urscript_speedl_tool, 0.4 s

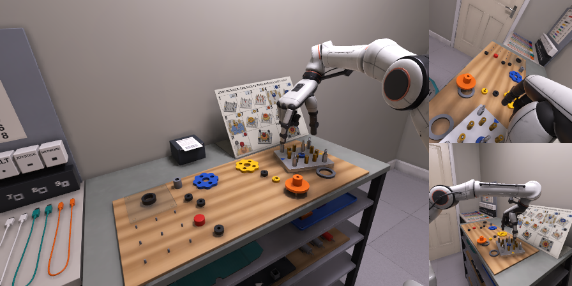R 281 336 752, 5 99 -11, -92 1 -39, 81, tips 21 -3 177, 21 137 178, 9 62 105, -14 57 94, -30 56 85. Base. Camera 1257, -3 42 91, 100 8 0

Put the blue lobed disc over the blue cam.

speedl(in_tool([-0.015, 0.217, -0.025, -0.08, -0.10, 0.38]), a=5)
rq_move(151)
set_thumb([0.000, 0.037, 0.001])
set_index([0.000, -0.039, 0.000])
set_middle([0.000, 0.000, 0.000])
set_ring([0.000, 0.000, 0.000])
set_little([0.000, 0.000, 0.000])
set_base([0.000, 0.000, 0.000])
